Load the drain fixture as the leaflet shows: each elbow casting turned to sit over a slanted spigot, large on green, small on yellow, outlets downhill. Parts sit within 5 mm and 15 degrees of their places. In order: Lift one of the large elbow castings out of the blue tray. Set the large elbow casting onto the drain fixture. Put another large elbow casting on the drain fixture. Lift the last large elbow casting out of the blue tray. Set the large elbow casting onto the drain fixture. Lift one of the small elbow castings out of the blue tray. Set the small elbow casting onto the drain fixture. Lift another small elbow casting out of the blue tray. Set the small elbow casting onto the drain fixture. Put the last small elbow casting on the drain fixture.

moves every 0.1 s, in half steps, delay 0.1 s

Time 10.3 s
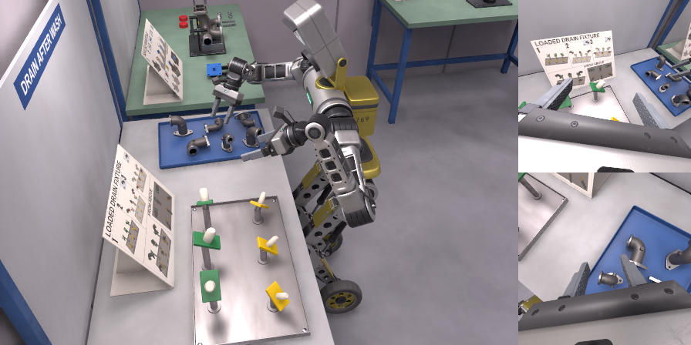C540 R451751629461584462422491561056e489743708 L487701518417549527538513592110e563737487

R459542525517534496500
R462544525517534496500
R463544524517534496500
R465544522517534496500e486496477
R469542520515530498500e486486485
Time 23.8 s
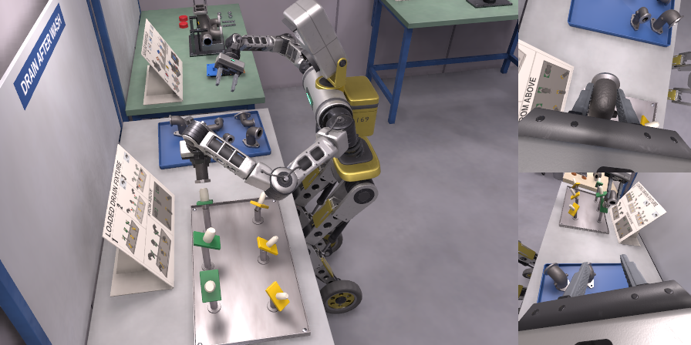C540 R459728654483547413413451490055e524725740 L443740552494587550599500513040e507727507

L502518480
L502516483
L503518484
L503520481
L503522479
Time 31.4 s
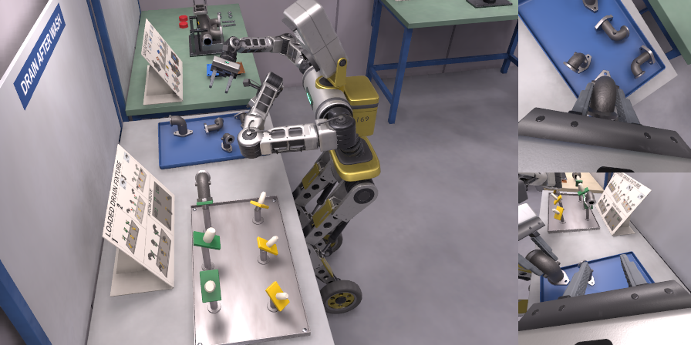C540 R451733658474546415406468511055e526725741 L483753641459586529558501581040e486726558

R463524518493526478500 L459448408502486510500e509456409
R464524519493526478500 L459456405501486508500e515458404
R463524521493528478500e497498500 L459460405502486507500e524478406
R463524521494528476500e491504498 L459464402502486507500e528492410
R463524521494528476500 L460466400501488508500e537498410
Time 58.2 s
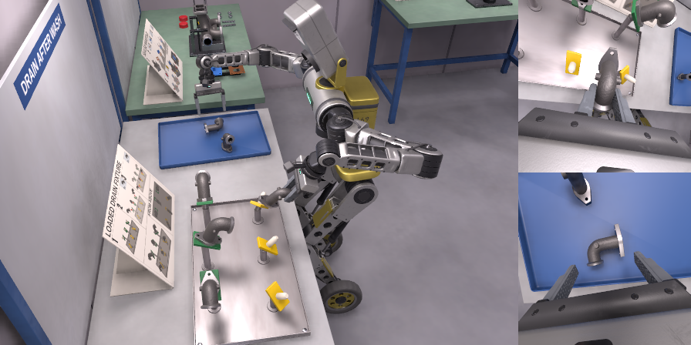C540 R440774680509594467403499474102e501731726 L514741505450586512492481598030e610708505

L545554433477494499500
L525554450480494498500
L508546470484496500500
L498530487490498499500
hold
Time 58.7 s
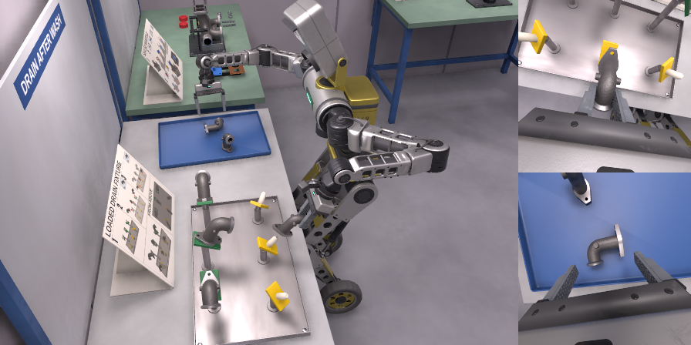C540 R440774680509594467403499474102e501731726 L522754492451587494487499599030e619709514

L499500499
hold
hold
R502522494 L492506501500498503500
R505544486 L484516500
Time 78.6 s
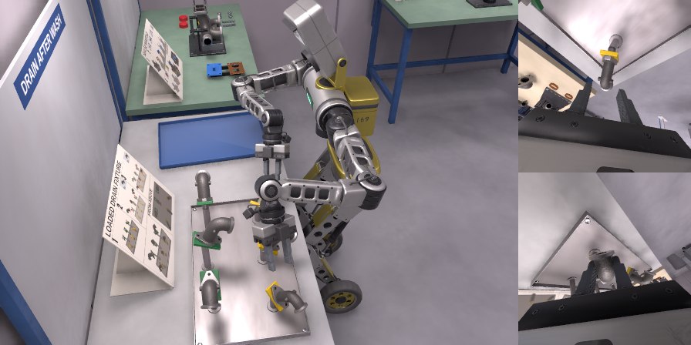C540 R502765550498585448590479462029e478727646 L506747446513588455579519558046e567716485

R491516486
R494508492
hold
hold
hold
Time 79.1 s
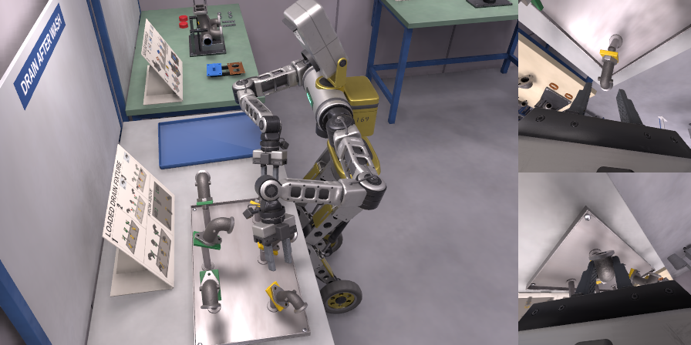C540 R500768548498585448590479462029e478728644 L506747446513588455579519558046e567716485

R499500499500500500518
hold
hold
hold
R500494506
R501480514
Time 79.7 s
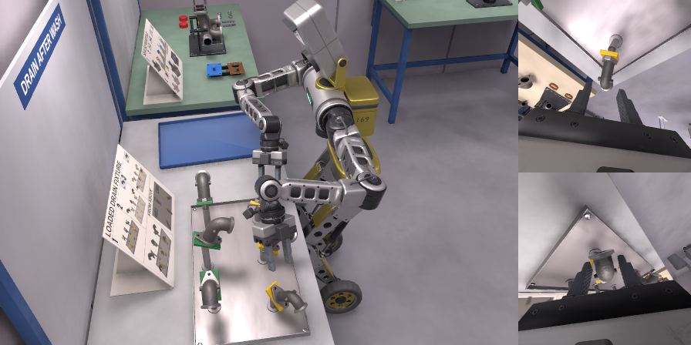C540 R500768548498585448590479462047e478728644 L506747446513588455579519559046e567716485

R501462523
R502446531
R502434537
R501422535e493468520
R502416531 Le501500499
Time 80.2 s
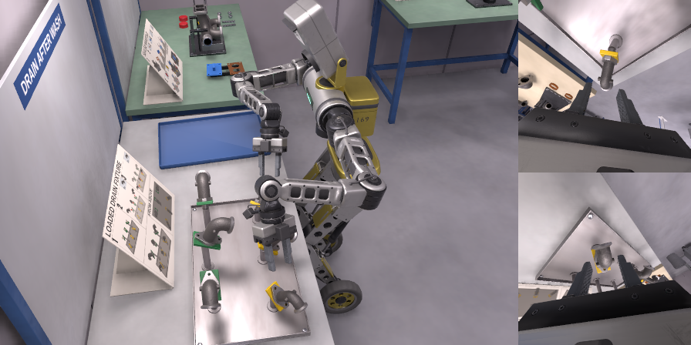C540 R501757554498585448590479462047e476722649 L506747446513588455579519559046e567716485

R503414527
R501416523
R501420520
R502436515501500501500
R501452511
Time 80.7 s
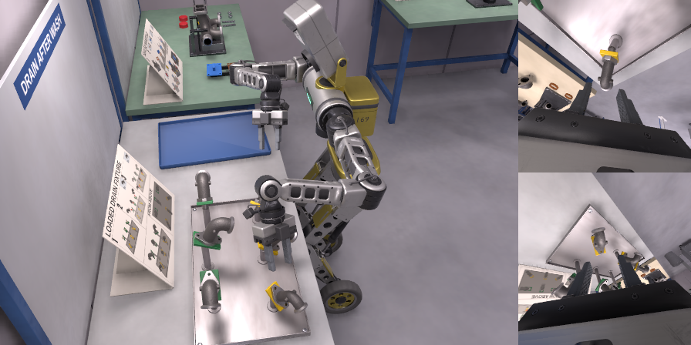C540 R501734562498585448590479462047e475712652 L506747446513588455579519559046e567716485

R500470506
R500486503
hold
hold
hold
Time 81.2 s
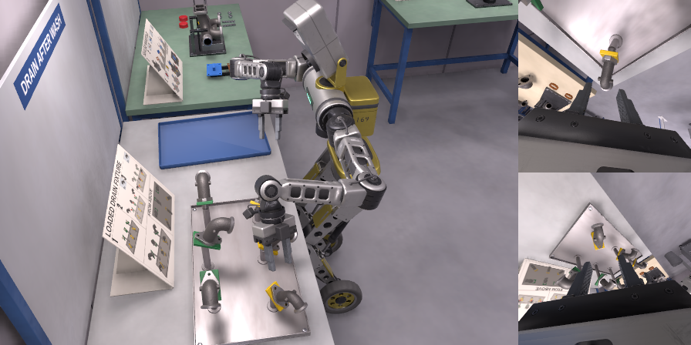C540 R501727563497586448590480462047e476707653 L506747446513588455579519559046e567716485

hold
hold
hold
hold
hold
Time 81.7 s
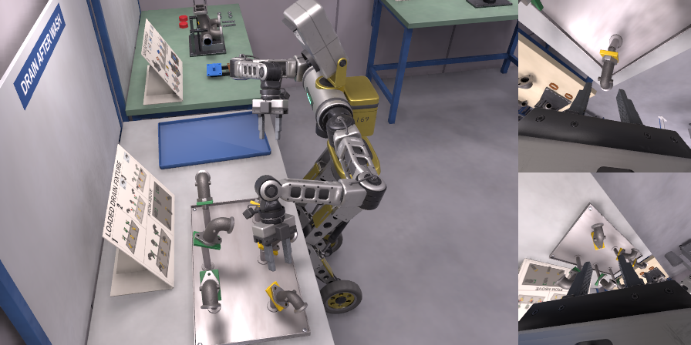C540 R501727563497586448590480462047e476707653 L506747446513588455579519558046e567716485

hold
hold
hold
hold
hold
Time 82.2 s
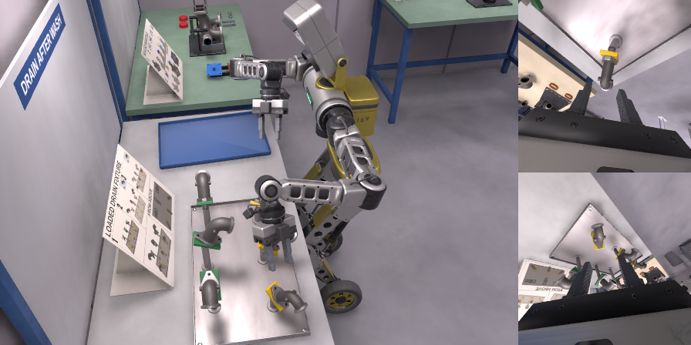C540 R501727563497586448590480462047e476707653 L506747446513588455579519558046e567716485

done
